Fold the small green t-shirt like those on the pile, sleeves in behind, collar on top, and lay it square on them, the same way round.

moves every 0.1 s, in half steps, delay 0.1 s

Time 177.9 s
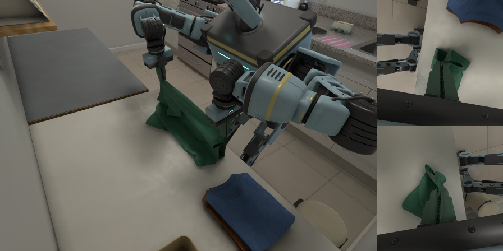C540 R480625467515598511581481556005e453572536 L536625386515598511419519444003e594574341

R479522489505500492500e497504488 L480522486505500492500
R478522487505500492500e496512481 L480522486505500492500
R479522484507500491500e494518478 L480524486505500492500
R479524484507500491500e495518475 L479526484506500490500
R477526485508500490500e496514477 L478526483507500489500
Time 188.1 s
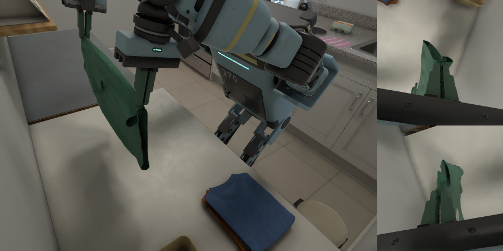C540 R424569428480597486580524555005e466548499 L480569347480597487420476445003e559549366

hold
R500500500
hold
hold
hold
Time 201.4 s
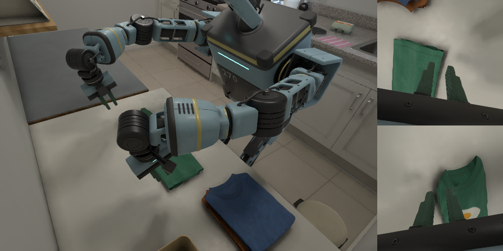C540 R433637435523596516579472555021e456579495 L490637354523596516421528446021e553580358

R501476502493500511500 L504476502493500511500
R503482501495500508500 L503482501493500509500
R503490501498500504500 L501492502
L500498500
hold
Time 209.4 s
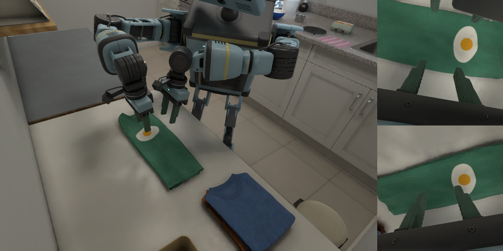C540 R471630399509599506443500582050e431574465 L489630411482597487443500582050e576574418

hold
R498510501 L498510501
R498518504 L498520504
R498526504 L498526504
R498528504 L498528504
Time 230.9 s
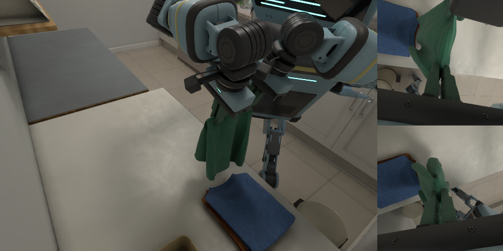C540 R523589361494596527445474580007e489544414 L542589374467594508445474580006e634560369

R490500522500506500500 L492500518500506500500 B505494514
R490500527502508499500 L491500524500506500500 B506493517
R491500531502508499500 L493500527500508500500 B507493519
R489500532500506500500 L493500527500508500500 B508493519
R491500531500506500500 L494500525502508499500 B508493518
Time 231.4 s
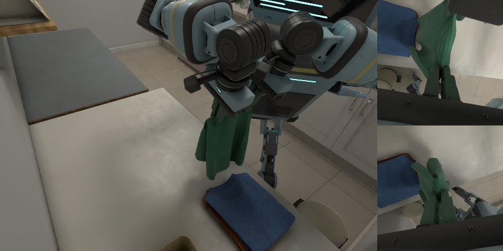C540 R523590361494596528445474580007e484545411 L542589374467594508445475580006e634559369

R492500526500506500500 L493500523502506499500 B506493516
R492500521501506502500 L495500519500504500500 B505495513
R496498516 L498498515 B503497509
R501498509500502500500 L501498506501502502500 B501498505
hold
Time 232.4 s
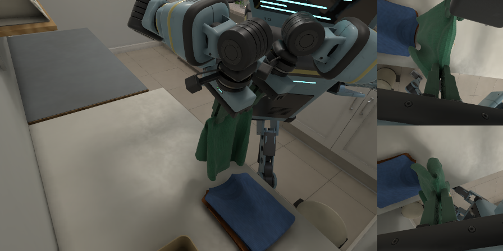C540 R523589361494596527445474579007e479545406 L542589374467594508445474579006e634560369

hold
hold
hold
hold
hold
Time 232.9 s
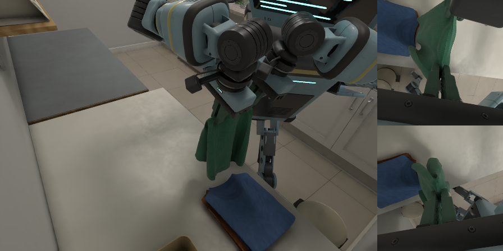C540 R523589361494596527445474579007e479545406 L542589374467594508445474579006e634560369

hold
hold
hold
R501508495 L502508496
R504516491 L504516491
R506520487 L505520485
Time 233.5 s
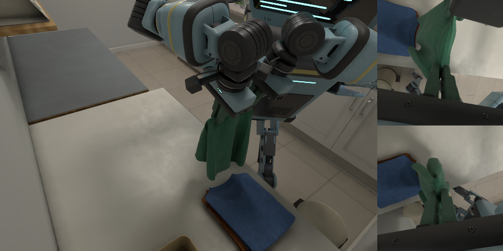C540 R524591360494596527445474579007e479545405 L542590373467594508445474579006e635561369

R505520485 L505520485
R507522484501500502500 L506522487501500502500
R509524483 L508524486
R509526483 L510524482
R510524482 L509524481503500501500
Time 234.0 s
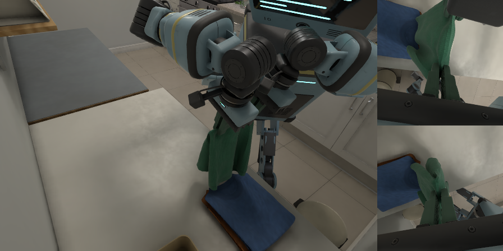C540 R525596357493596528445473579007e481547402 L544595369466594509445473579006e637564367

R511526479503500501500 L509526481
R511528479 L511528479
R513528478 L516528479
R515528477501500502500 L516528479501500502500
R516528476 L515528477
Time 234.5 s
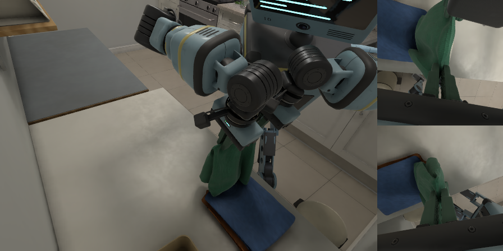C540 R529604350492595529445472579007e486551395 L547603363466593510445472579006e642570364

R518528475 L518528475503500501500
R518530475501500502500 L518530475503500501500
R518530475 L520530474
R520530474501500502500 L520530474501500502500
R519530473 L520530474
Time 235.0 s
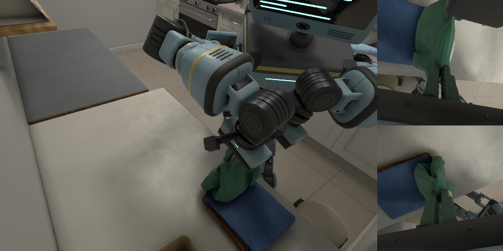C540 R533612344491595530446470578007e491554389 L551611357465593511446470578006e646575362

R519530473503500501500 L521530473503500501500
R520530474 L520530474
R520530474501500502500 L519530473501500502500
R520530474 L520530474501500502500
R520530474e535516477 L520530474
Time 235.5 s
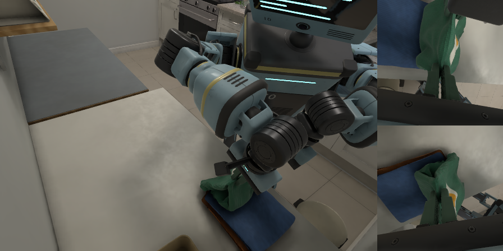C540 R539620337490594532446468578007e499559382 L557619349464592513446468578006e651581361

R519530473500500500500e536516479 L519530473
R517530474 L520528474501498502500
R518528475501500502500 L518528475
R518528475 L518528475
R518528475 L516528476
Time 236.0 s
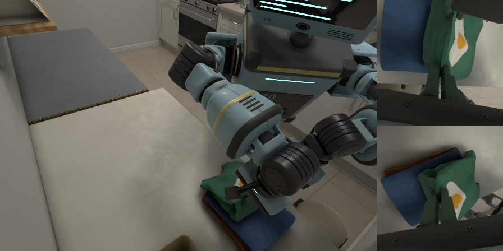C540 R544629329489594533446467577007e510566375 L562628342463592513446467577006e655588360

R516526476 L516526476e506508499
R515524477 L516524476e510508501
R514524480 L516522479e507512500
R516524479 L514524480e504512500
R514522480 L514524480503500501500
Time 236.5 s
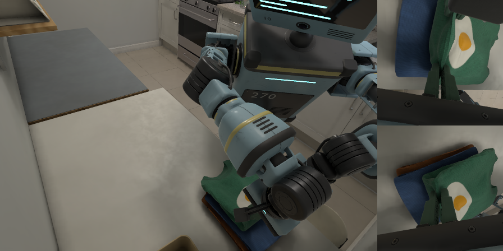C540 R548635323489594533446467577007e517571372 L566634336463592513446467577006e657590360

R512520481501500502500 L515520482
R513518483 L513518483
R511518484 L511518484
R510516485 L510516485
R509516488 L509514488
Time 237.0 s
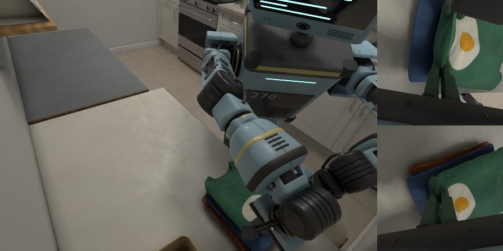C540 R552641318489594533446466577007e526578370 L570640331462592515446466577006e658594360

R505510492
hold
L500500500
hold
hold
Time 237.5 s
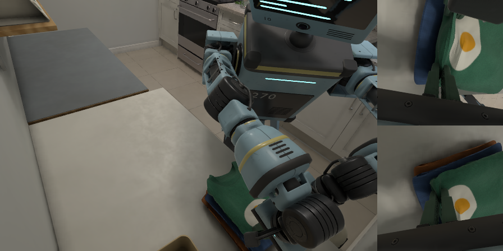C540 R553643317489594533446466577007e530581369 L571642329462592514446466577006e659595360

R502502496 L501502495
R504504491 L504504491
R506506487 L507506489
R508508486 L508506486
R506508487 L506506487
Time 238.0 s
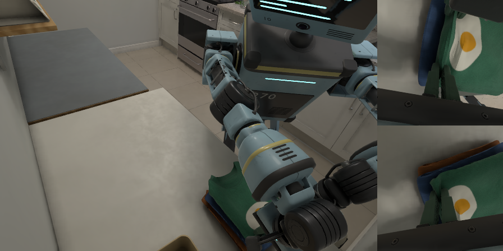C540 R554644314489594533446466577007e537585369 L573643327462592514446466577006e658595360

R505506492 L507504491e497510499
R504502495 L504504495e501514502
Le500506500
hold
hold
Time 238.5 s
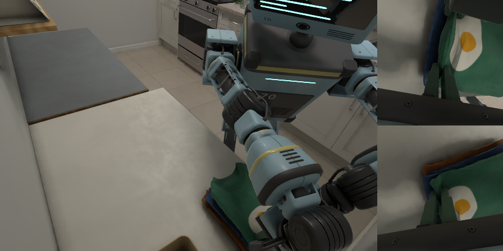C540 R555644313489594534446466577007e543589369 L573644325462591515446466577006e658597360

hold
R500500500
hold
hold
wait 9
R500500500502500499517 L500500500500500500518
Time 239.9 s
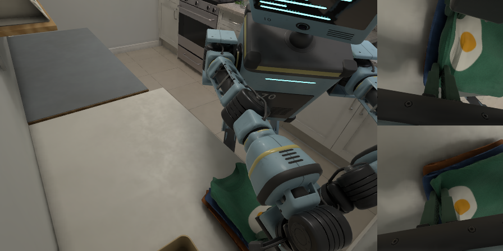C540 R555644313489594533446466577007e543589369 L573644325462592515446466577006e658597360

hold
hold
hold
hold
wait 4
R501492497497500499500 L501492497499500498500
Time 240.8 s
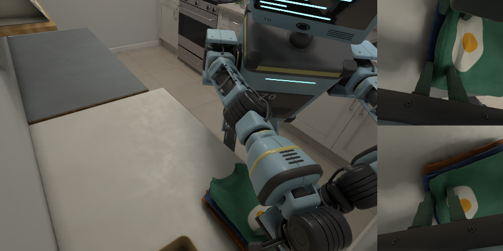C540 R555644313489593534446466577024e544590369 L573644325462592515446466577024e658597360

R504484495496500498500 L503482494496500498500
R503476494495500496500 L503476494494500497500
R504474495495500496500 L504474495494500497500
R504470495492502495500 L502472496494500494500
R502468496491500493500 L501468497491500493500
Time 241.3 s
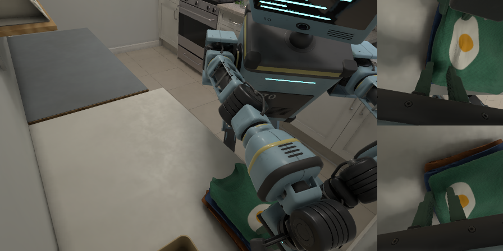C540 R556639312492595530445470578024e537582369 L574638324465593510445470578024e658592360

R499464498490500492500 L500466500490500492500
R499462503489500493500 L499464503489500493500
R499462505488500491500 L497462506489500493500
R495464508488500491500 L495462508488500491500
R492464510488500491500 L492466510488500491500
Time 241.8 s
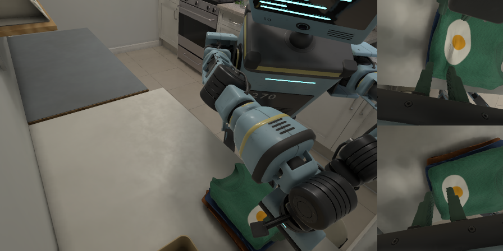C540 R556630312498598521444481580024e525572371 L574629325471596502444481580024e657586360

R493466511490500492500 L492470510490500492500
R491470512491500493500 L493470511491500493500
R491474512491500493500 L490472515491502493500
R490476515491500493500 L489476516491500493500
R489478516492502495500 L488480514492500495500
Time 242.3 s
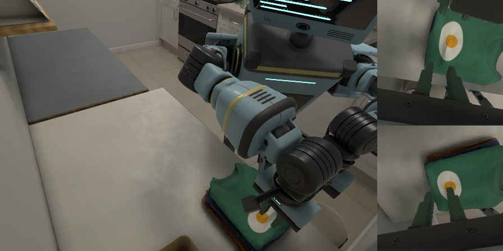C540 R553621315505599510443494582024e509562377 L571620328478597492443494582024e654577361

R488482514495500496500e470476520 L489484513495500496500
R491486512495500496500e474482515 L491486512495500496500
R495492508 L493490509
R498498504
hold
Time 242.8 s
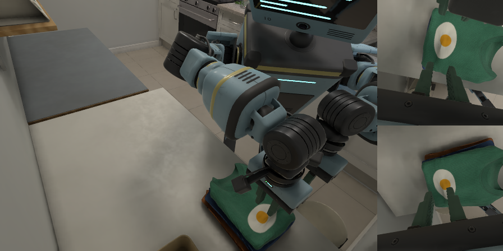C540 R551617319508599506443500582024e503559380 L569616331482597487443500582024e652574362

hold
R497502506500500500538 L497504506500500500538
R491506512 L492506514
R487508517 L487508517
R487508517 L487510517
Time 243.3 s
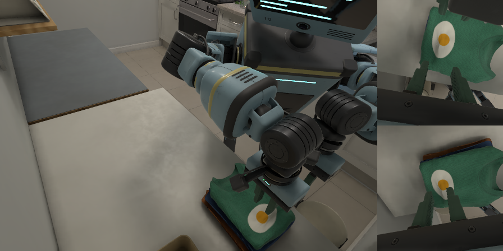C540 R550618320508599506443500582024e502558381 L568617333482597487443500582047e652575361

R487510517 L487512517
R486512520 L485512518
R484514521 L486514520
R484516521 L484516521
R486518520 L486516520
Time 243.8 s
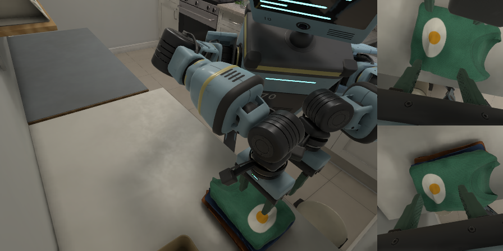C540 R546621326508599506443500582062e494559385 L564621338482597487443500582062e649576361

R488518519 L485518518
R488520519 L487520517
R487522517 L488522519
R489522516 L487524517
R489524516 L489524516
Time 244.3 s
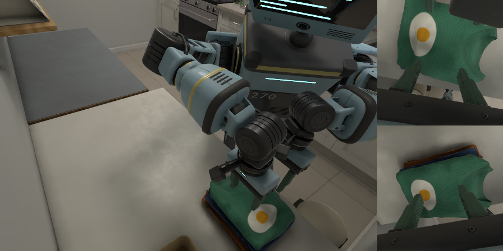C540 R543626331508599506443500582062e489560387 L561626343482597487443500582062e647578361

R489524513 L491524512
R493524511 L493524511
R494526510 L493526509
R493528509 L493526509
R494528506 L495528508
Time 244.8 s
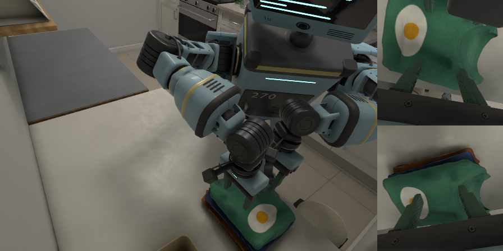C540 R540633334509599506443500582062e486562388 L558632346482597487443500582062e645581361

R496528505e498502501 L495530508
R496528505e499506498 L496530505
R498526504e498512497 L498526504
R498526501e500512496 L499524503
R498526501 L501526502
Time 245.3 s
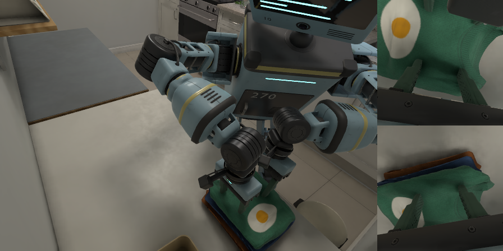C540 R539641336509599506443500582062e485565388 L557641348482597487443500582062e644586361

R499522498 L503524501
R496520498 L504520502
R494516494 L506518503
R491514493 L509520504
L508518505
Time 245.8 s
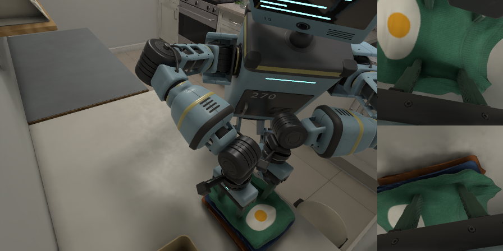C540 R538646335509599506443500582061e485567387 L557645349481597487443500582062e645588361

R494510497
hold
hold
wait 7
R495500496 L505508501
R495488496 L505498501
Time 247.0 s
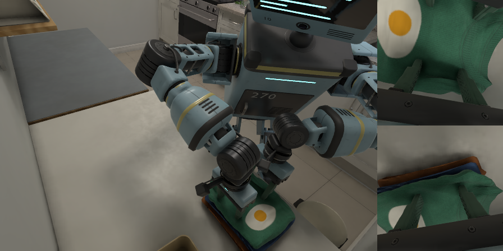C540 R538646335509599506443500582061e484568387 L558644349480597487442499582062e646588361

R496478498 L503486501
R499470498 L503476501
R502466499 L503466501
R503464501 L502462499e501474502
R502460499 L501460497e497472502
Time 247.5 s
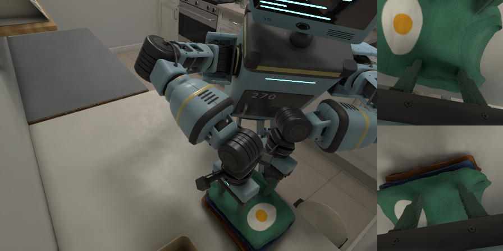C540 R538638335509599506443500582062e484564389 L559638349481597487443500582062e646584361

R502458499 L501458497e499472503
R503458498 L501460497
R505458497 L501458495
R503462498 L501460495
R504460495 L501460495
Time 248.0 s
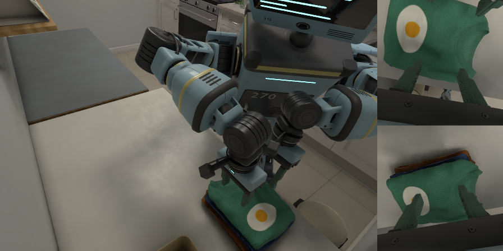C540 R538627334508599506443500582062e485560390 L559626348482597487443500582062e646577362

R506460494 L503462494
R506464494 L504464491
R506468494 L506468490
R508470493 L504470491
R508474493e513484499 L505474492
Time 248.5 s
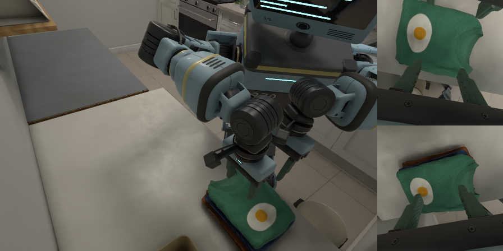C540 R540617332508599506443500582062e487556390 L560616346482597487443500582062e646572362

R503480494 L503480494
R502488496 L502488496
hold
hold
hold
R502508496 L502508496
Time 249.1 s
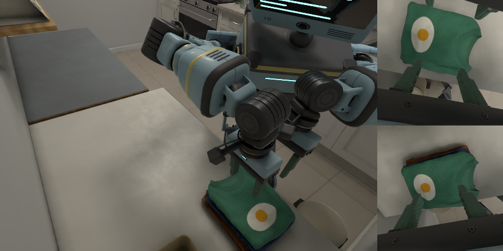C540 R541614331508599506443500582062e489554390 L560613345482597487443500582062e646571363

R508514493 L506514490
R508520490 L506518487
R510520489 L506520487
R510522489 L506524487
R509524488 L506524487
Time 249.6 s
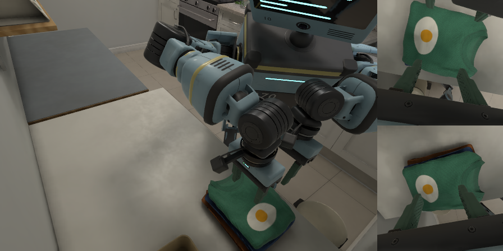C540 R543618329508599506443500582062e491556388 L562618342482597487443500582062e647573362

R509528488 L507526489
R510530489 L509528488
R510530489 L508532486
R509532488 L506532487
R509534488 L507532489
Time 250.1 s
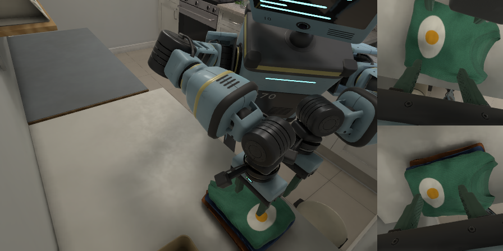C540 R545626326508599506443500582062e494560384 L564626339482597487443500582062e649578361

R508534490 L507532489
R507532491 L507534491
R507532491 L507534491
R507534491 L505532492
R506532494 L505532492
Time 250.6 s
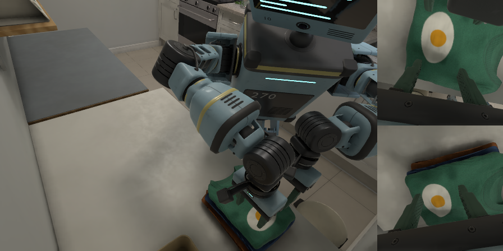C540 R548636323508599506443500582062e497566380 L566636336482597487443500582062e651584360

R502530496 L504530495
R501528497 L502528499
R499528498 L500526500
R499524498 L503524501
R496520498 L504522502
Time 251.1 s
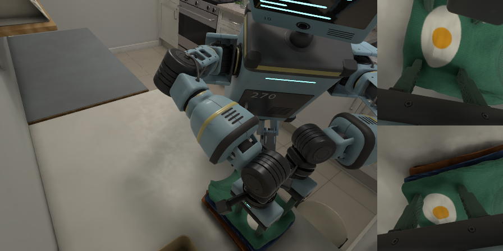C540 R548644322509599506443500582062e497570379 L566643335482597487443500582062e652588360

R496518498 L505518504
R496512498 L504512502
hold
hold
hold
R497490499 L501494502
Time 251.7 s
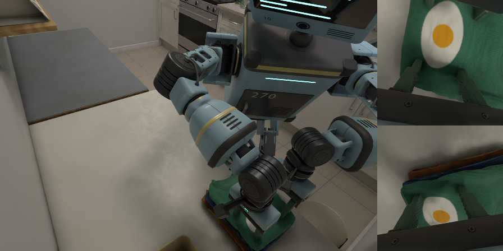C540 R548646322509599506443500582062e497571378 L567645335481597487443500582062e653589360

R497476499e502482503 L503482501
R500466500 L500470500
R501462502 L500462500
R499458503 L498456501
R498454504 L498454504
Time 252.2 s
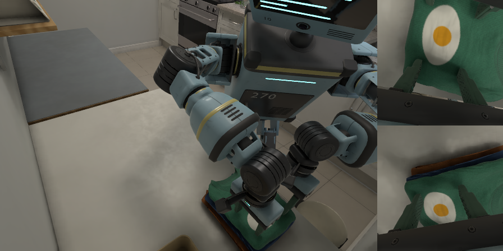C540 R547639322509599506443500582062e497567380 L567639336482597487443500582062e652586360

R498450504 L496452505
R497450506 L495450508
R493452509 L493450509
R492452510 L492452510
R491454512 L491454512
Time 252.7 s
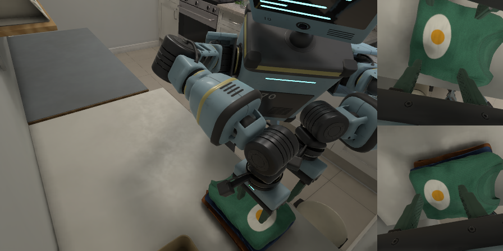C540 R546625324508599506443500582062e495560383 L566624337481597487443500582062e651577361

R490458515 L490458515
R489462516 L489462516
R489466516 L486464515
R489470516 L488470514
R491476512e492484514 L491476512
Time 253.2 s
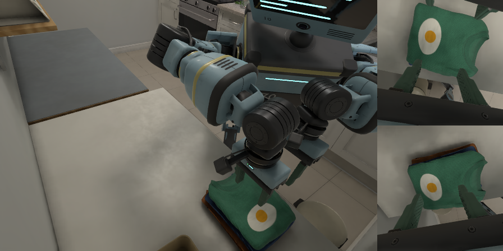C540 R543615328508599506443500582062e492556387 L563614341482597487443500582062e648573362

R495486508e498488508 L495486508e498486504
hold
R500500500
hold
R498500501
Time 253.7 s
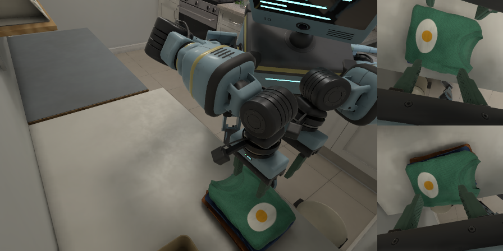C540 R542611329508599506443500582062e491554389 L562611343482597487443500582062e647570363

R489498509 L506498506
R478496518 L512498509
R470496525497500499500 L516496511
R468496528e458506527 L520496514
R464494530e455516526 L521496516
